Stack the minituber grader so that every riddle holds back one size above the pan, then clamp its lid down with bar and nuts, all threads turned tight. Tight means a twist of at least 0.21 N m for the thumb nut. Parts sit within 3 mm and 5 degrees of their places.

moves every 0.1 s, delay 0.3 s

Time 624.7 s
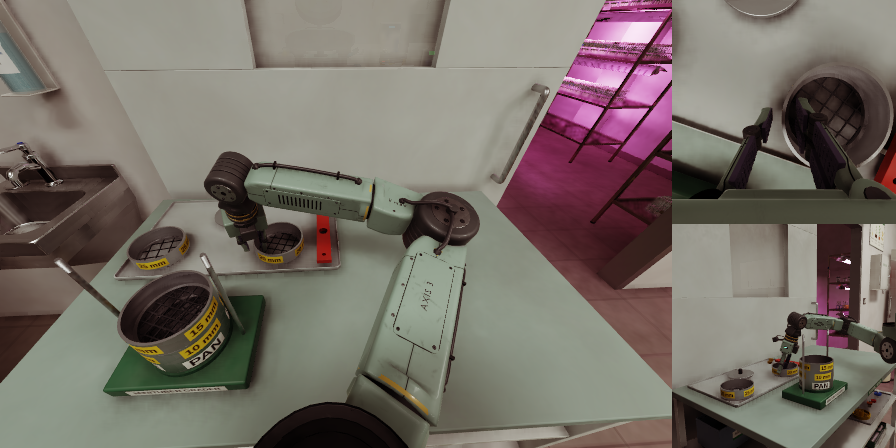C541 R445607362487594530592500539027e541562324 E497540

hold
hold
R501492500
R500484500
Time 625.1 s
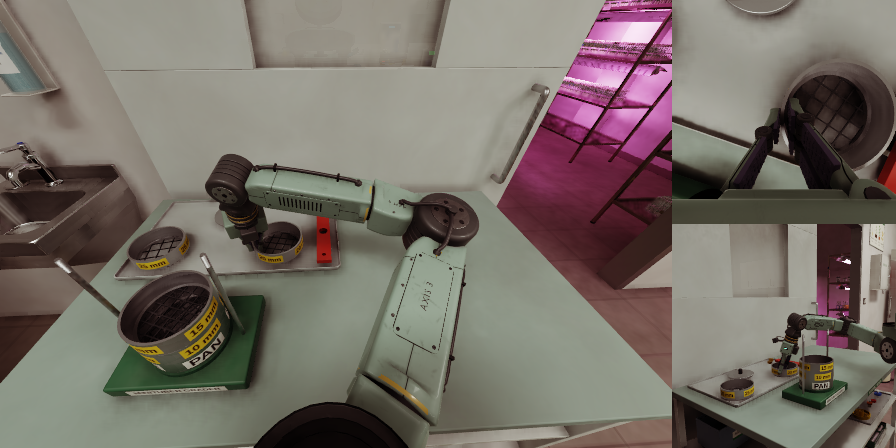C541 R445608362487594530592500539008e541563324 E497540

R499472499
R498463495500499500500e496481498
R495459486500496500500e496478497
R492460478500493500500e494479497
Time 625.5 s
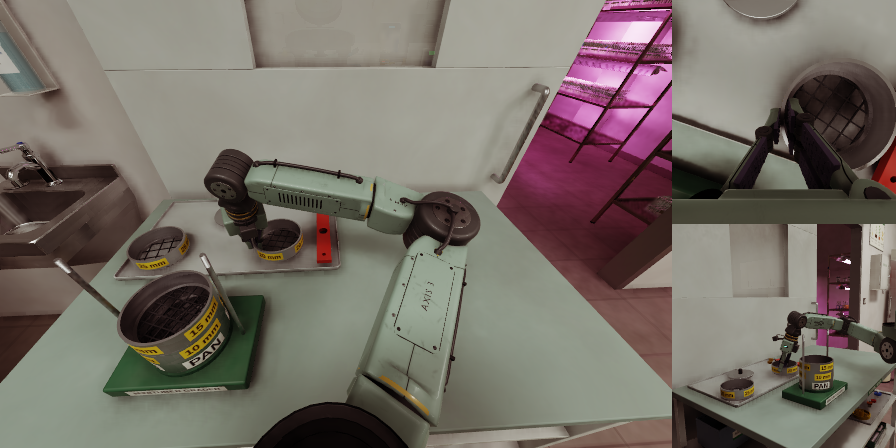C541 R445605362487594530592500539008e541562324 E497540

R488464470500490499500e493482498
R486465463500488500500e491484499
R485468460500488500500e490483499
R484470459500488500500
